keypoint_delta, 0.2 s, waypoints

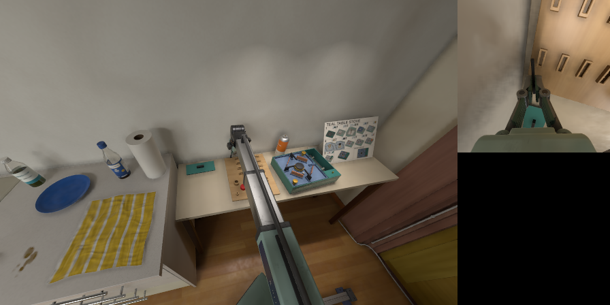R 29 724 723, -8 98 19, 38 21 -90, 4. Base. Camera 789, 0 70 72, 100 0 0

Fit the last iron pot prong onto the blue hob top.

R540471491527502496511499501 B500500500
